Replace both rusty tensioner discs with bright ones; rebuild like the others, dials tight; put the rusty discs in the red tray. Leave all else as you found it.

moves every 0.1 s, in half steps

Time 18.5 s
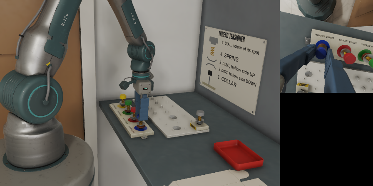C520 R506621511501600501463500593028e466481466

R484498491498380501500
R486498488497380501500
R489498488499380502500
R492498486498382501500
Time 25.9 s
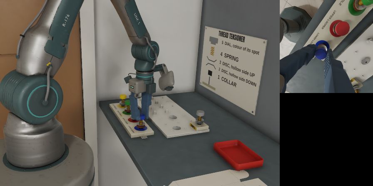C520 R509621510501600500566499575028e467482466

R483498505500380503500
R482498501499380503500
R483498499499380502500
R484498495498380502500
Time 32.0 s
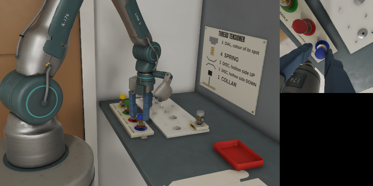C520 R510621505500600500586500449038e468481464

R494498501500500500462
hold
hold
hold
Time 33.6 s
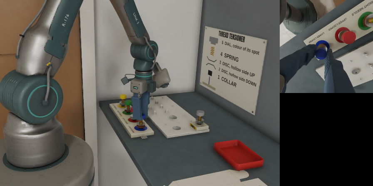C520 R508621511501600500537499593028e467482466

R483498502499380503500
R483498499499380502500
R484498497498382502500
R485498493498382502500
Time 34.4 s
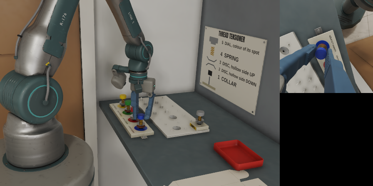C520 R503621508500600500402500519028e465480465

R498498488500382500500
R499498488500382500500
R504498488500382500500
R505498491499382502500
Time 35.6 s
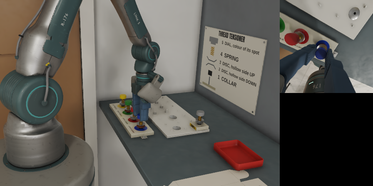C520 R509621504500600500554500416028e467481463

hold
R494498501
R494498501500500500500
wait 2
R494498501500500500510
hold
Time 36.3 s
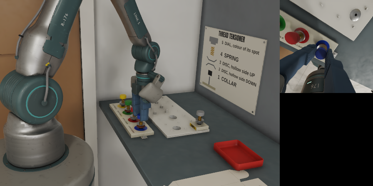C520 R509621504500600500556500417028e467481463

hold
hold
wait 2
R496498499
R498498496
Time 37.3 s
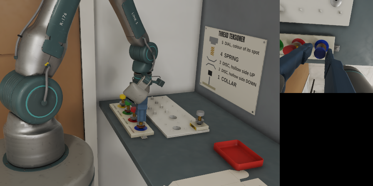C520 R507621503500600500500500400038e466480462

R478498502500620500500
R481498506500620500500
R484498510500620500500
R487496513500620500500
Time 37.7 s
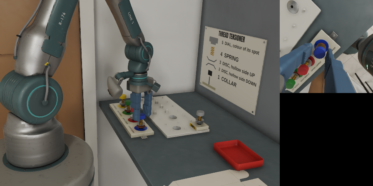C520 R503621505500600500422500437038e464480463

R489496514500620500500
R492498516500620500500
R496498518500620500500
R500498518500620500500
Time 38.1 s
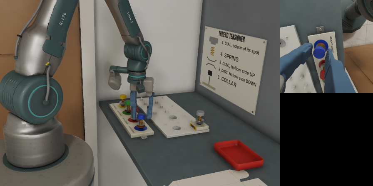C520 R502621508500600499402500522038e464480465

R506498515500620498500
R509498514501620497500
R512498512502620499500
R514498509501620499500
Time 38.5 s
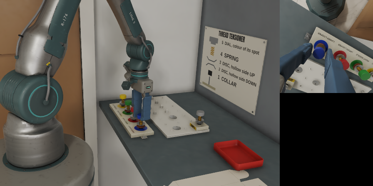C520 R505621512500600500456500590038e465481467

R517498504500620500500
R517496500500620500500
R517496496500620498500
R515498492500620498500
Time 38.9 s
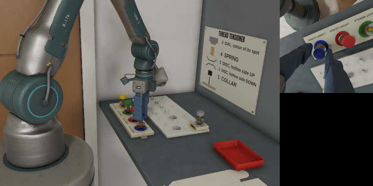C520 R509621512500600500543500590038e467482467

R513498489499620498500
R510498487499620498500
R506498483499620499500
R503498481498620499500
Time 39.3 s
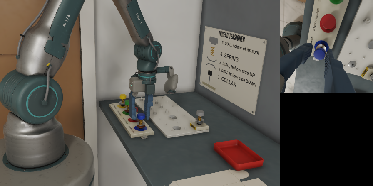C520 R511621509500600500597500523038e469482466

R499496478498620499500
R496496479500620498500
R493498487500594498500
R488498496500546500500
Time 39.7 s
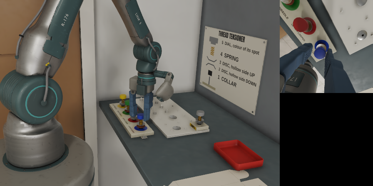C520 R510621505500600500587500450038e468481464

R490498503500512500462
hold
hold
hold
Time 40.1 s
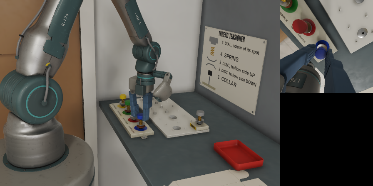C520 R510621505500600500586500448028e468481464

hold
hold
R495498503500484500500
R497496507501458502500
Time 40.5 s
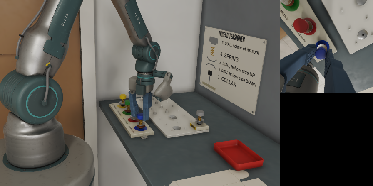C520 R510621506501600500590499455028e467481464

R498496508501430502500
R497496512501406502500
R495496514501394502500
R491494513500390502500
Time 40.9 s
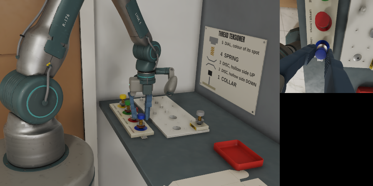C520 R510621508501600500597499522028e468482465

R488494513500388502500
R488494511501388503500
R485494510501390503500
R483494507500390503500
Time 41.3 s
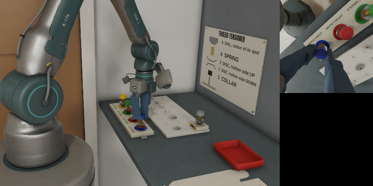C520 R509621510501600500551499586028e467482466

R482492503500388503500
R483492501499388503500
R484492500498400502500
R488494498500418502500
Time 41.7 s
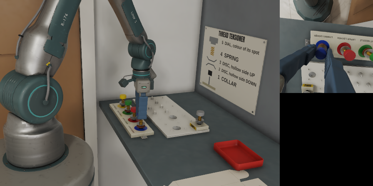C520 R506620511500600500477500597028e466481466

R492498497500444502500
R494498498500474500500
hold
R498498499
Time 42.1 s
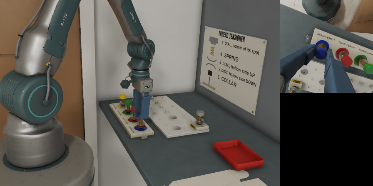C520 R505620511500600500460500592028e465481466

hold
hold
R501490503
R505484509
R518480530500502500500
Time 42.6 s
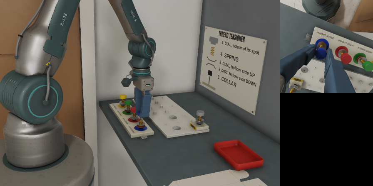C520 R506618512500600500460500592028e465481466

R534484552
R548496571500502500500
R555506580500504500500
R557510585
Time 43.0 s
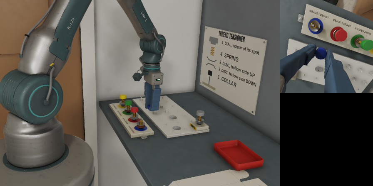C520 R517618528499600499462501593028e471487474

R558512585501502498500
R558514585503504499500
R554516583503504499500
R547518571
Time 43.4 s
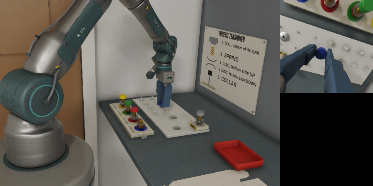C520 R530622546499600499464501593028e480499486

R535520554501502496500
R520516531
R506510511
R500504500
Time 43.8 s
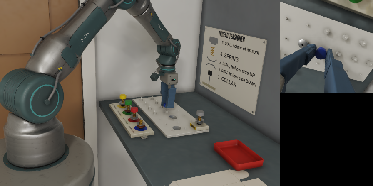C520 R534626552500600499465501594028e483506491

hold
hold
hold
R498502499
R499506497
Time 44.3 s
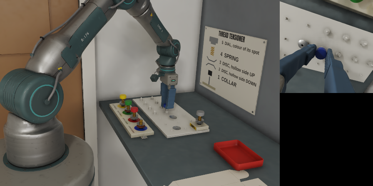C520 R534627552500600499465501594028e484507492

R499510497
R499510497
hold
hold
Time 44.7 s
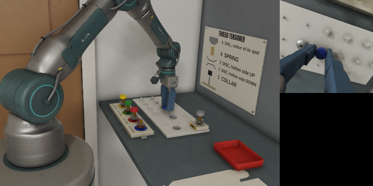C520 R534629552501600500465501594028e484508492

hold
R498500499
R498502499500500500511
hold
hold
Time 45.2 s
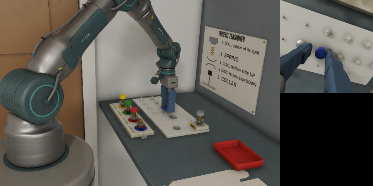C520 R534629552500600499465501594039e484508492

hold
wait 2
R497498503
R495496507
R494488504
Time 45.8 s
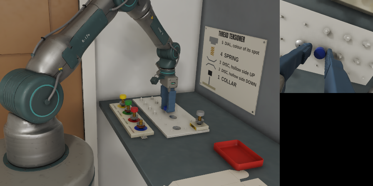C520 R534630553500600499465501594039e484508493

R496478499
R496464494502500501500
R492454488
R478456473502500501500
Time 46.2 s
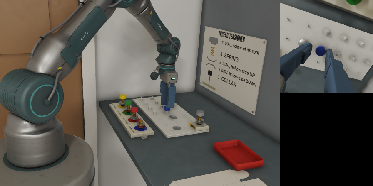C520 R533623552500600500465500594039e482504490

R466464453504500501500
R455474436506500502500
R448482426506500502500
R442486423505500504500
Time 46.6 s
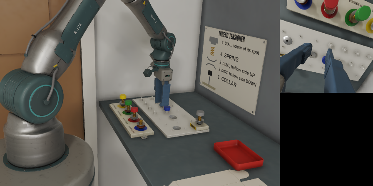C520 R524618540499600504465496594039e476493480

R444486422505500504500
R444488420505500504500
R445490422506500502500
R447498427506500502500
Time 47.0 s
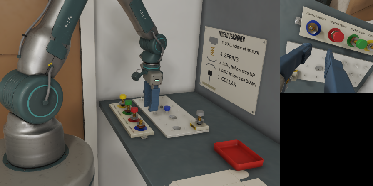C520 R513615523497600509465491593039e468483468

R452506436503500503500
R466514453501500502500
R479520471
R489520487499500502500
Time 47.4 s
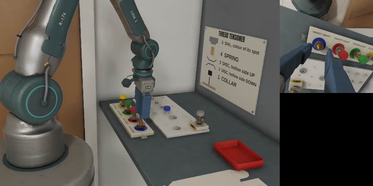C520 R505618512496599511465488593039e466480462

R495514495
hold
hold
hold
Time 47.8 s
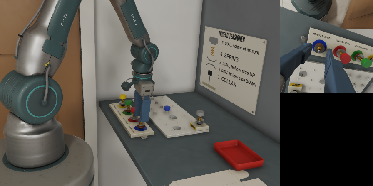C520 R505621512496599511465488593039e467481463

R500504500
R500512500
R498522499
R496530499
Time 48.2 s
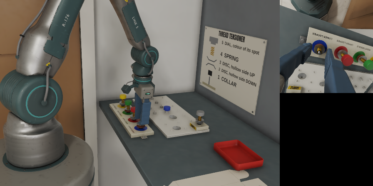C520 R505624512495599511465488593039e468482465

R498526499
R498516499
R499506496502500499500
R500500492
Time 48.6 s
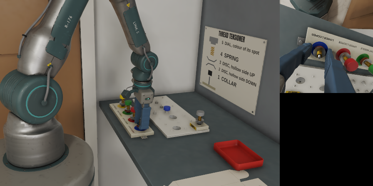C520 R505628512496599512465488593039e471484467

hold
hold
hold
R498498499500500500486
hold
